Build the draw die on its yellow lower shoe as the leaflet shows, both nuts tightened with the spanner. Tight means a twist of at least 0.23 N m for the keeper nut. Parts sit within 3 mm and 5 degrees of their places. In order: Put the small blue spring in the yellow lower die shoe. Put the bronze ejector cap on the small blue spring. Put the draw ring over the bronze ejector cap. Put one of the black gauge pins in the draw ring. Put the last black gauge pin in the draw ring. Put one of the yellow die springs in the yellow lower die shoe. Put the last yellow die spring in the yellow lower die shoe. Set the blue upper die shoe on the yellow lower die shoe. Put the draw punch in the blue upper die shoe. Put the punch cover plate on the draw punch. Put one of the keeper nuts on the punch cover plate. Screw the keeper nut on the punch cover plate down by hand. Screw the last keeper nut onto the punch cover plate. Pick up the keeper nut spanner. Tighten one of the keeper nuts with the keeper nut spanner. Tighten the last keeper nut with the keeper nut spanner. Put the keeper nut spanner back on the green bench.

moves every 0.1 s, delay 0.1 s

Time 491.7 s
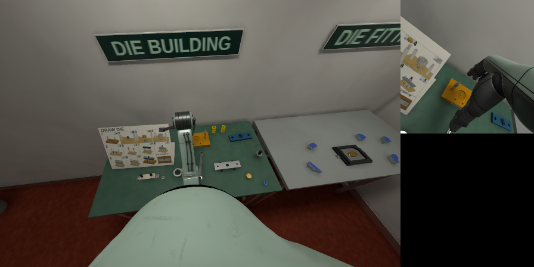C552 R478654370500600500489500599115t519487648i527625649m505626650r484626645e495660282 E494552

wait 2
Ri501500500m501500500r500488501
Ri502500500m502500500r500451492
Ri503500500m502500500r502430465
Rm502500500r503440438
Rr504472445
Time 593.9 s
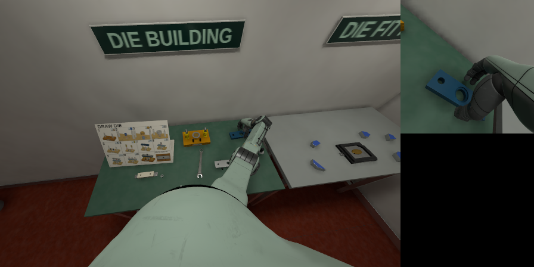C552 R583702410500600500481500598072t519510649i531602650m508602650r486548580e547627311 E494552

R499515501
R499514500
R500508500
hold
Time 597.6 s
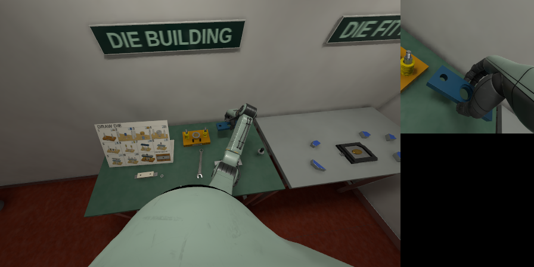C553 R549676406500600501483500598051t519520649i531591650m508591650r486552567e527645301 E494552

R459482496
R458483495
R458485495499500501500
R458487495500501501500
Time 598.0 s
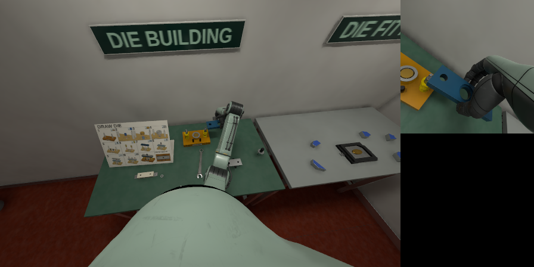C553 R533671404501600500484500599051t519520649i531591650m508591650r486552567e520648300 E494552

R459489495
R458491495
R458492495
R458495494499501500500
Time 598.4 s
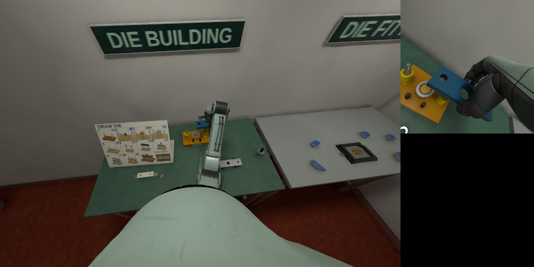C553 R512669402500600500485500599052t519520649i531591650m508591650r486552567e510651297 E494552

R460497495
R463501495
R472505496
R483508497
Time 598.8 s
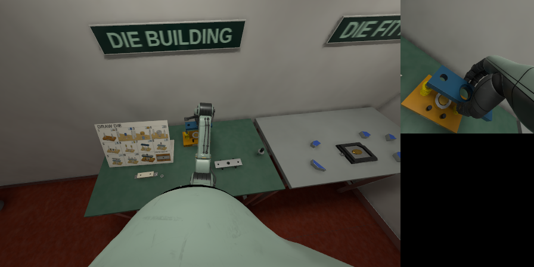C553 R497671401501600500486500599052t519520649i531591650m508591650r486552567e503653295 E494552

R492505498
R497500498
R500495499501500501500
hold
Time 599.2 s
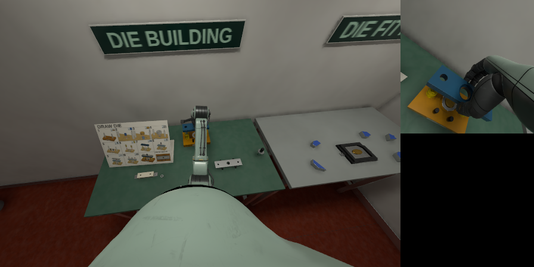C553 R494674400500600500486500599052t519520649i531591650m508591650r486552567e502654293 E494552

hold
R500495499
hold
R500494498t504538490
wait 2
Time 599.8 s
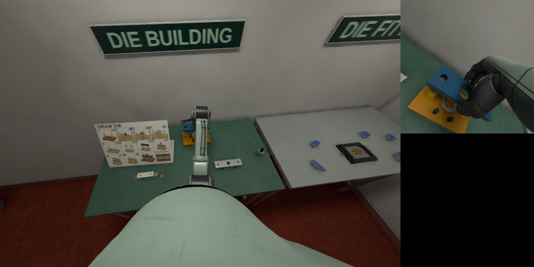C553 R494674400500600500486500599051t519520649i531591650m508591650r486552567e502654293 E494552

hold
R500496499
R501497499499501500500
R501499499
R500500499
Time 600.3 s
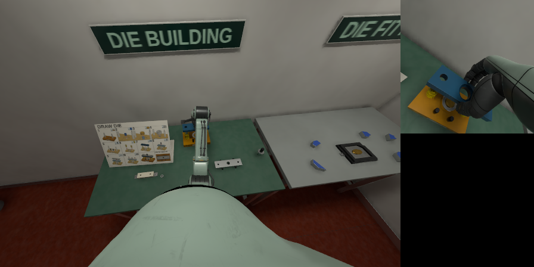C553 R495675400500600499486501599051t520521649i531591650m508591650r486552567e502654293 E494552

R500500498
R500500498500500500500
R500500499
R500500499
